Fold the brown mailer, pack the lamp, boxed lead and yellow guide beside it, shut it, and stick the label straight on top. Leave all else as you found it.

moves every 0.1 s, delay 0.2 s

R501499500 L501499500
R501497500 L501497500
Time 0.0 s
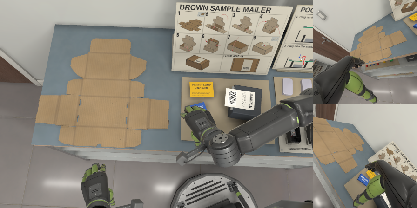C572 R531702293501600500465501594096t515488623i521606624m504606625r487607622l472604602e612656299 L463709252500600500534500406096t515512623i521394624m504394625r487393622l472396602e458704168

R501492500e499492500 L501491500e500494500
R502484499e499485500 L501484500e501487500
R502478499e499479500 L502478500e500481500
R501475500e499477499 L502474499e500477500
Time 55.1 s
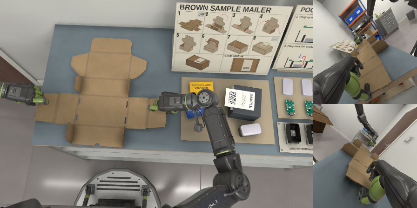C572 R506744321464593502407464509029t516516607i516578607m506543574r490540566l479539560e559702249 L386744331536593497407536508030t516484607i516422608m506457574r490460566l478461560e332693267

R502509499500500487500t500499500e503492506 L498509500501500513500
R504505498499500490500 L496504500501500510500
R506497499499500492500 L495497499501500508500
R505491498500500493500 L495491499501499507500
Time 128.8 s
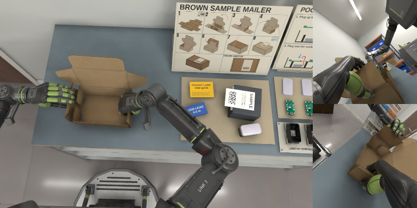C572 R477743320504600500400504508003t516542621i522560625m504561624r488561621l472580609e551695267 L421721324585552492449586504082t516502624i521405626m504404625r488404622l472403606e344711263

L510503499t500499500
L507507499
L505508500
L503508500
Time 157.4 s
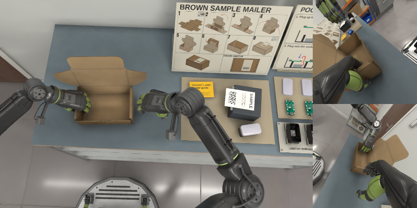C572 R499711310500600500406500535058t515510624i521583625m504584625r487584621l473586609e563685246 L427745324496600500400496503012t515468624i521439625m504442626r487443621l473443609e353694273

Li500499500
Lm500499499
hold
Li500501500
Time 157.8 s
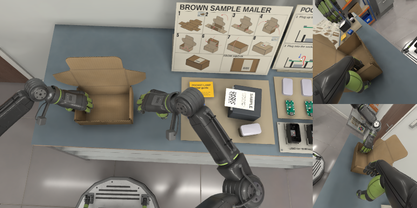C572 R499711310500600500406500535058t515510624i521583625m504584625r487584621l473586609e563685246 L427745324496600500400496503021t515472624i521435625m504436626r487437621l473437609e354694273

hold
hold
R483503496504510503500
R467507493508521506500 Lm500501500
R460508491510524508500
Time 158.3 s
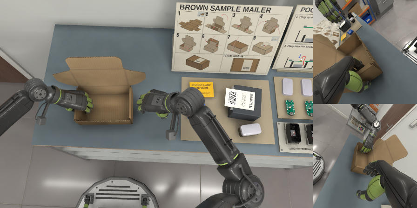C572 R498711311499600501407499537058t515510624i521583625m504584625r487584621l473586609e563685246 L427745324496600500400496502022t515472624i521436625m504436625r487437621l473437609e354694273

R458508491511524508500 Lt500499499
R457509491511524508500e483531499 Li500501499
R456510491510524508500e472543502
R456512490510524508500e460551502
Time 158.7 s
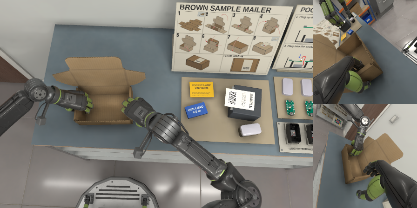C572 R481716308491598518427482566058t515510624i521583625m504584625r487584621l473586609e563691241 L427745324496600500400496502021t515472624i521436625m504436625r487437621l473437609e354694273

R456513490511524508500 Li500501500
R456515490511524508500
R457515491510524507500
R457514493509521506500
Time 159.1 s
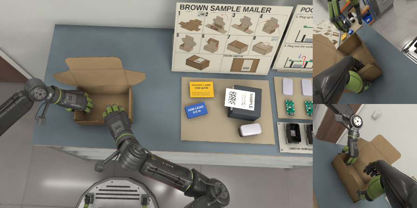C572 R462721305488593536458463583058t515510624i521583625m504584625r487584621l473586609e546712241 L427745324496600500400496502021t515472624i521436624m504436625r487437621l473437609e354694273

R458512495507516504500
R460509498504509502500e453514499 Lt500498500m500501500
R463507502
R465506504
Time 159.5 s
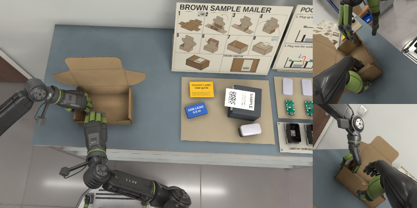C572 R443726303492587549487451586058t515510624i521583625m504584625r487584621l473586609e518730235 L427745324496600500400496502021t515472624i521436624m504436625r487437621l473437609e354694273

R468504503
R481502501 L501499499
R495500500
hold
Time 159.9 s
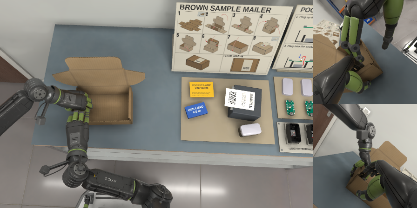C572 R428729305493587549487450586058t515510624i521583625m504584625r487584621l473586609e503732238 L427745324496600500400496503020t515472624i521436624m504437625r487437621l473437609e354694273

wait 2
Li500499500
R502499499 Lt501498500
hold
R502499499
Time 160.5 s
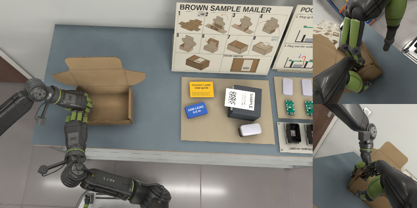C572 R428729305493587549487450586058t515510624i521583625m504584625r487584621l473586609e501732238 L427745324496600500400496502020t515472624i521436624m504437625r487437621l473437609e354694273

Li500501500
hold
hold
R499504500
R497508501 Lt500499499m501500500
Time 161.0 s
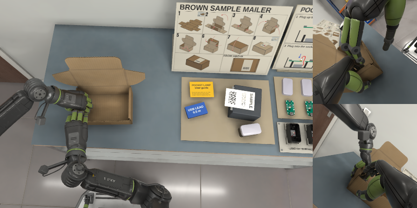C572 R428729305493587549487450586058t515510624i521583625m504584625r487584621l473586609e502732238 L427745324496600500400496503020t516472624i521436624m504437625r487437621l473437609e354694273

R498509500
R500508499
R501508499
R501510500e505500501 Lt500498500m499500500
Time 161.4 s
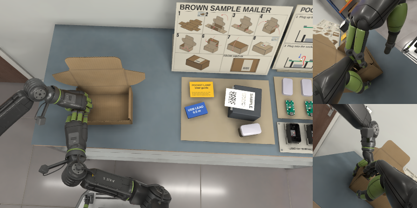C572 R427732306493587550487450586059t515510624i521584625m504584625r487584621l473586609e501732237 L427745324496600500400496502021t516472624i521436624m505436625r487437621l473437609e354694273

Ri500497501
hold
R502507501i500494501
hold
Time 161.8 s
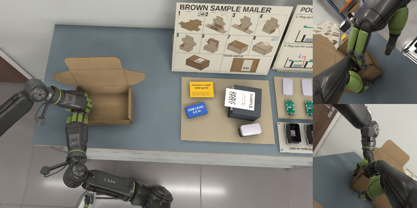C572 R427733305492586551488448585060t515510624i521587625m504584625r487584621l473586609e503732237 L427745324496600500400496502021t515472624i521436624m504436626r487437621l473437609e354694273

Ri500493501
Lt500499500i500498501m500502500r500501500
Ri501492500 L500499500t500500501i500502501m500506500r500505500l500504500
Ri501491500 L499499500
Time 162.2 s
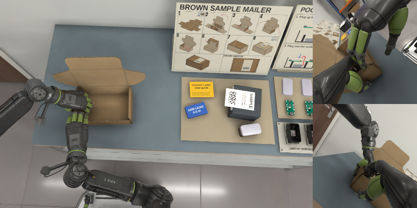C572 R427733305492585551488448584060t515510624i521587625m504584625r487584621l473586609e503732237 L427745324496600500400496502021t515472624i521436625m504436626r487437621l473437609e354694273

L497499500i500505500m500500499r501505500l500504500
Ri500491500 L497499500t500501500i500506500r501505500l500504500
Ri500490500 L497499500i500505500r500501500l500504500
L496500500t500493499i500503499m501503500r500502499l500501500
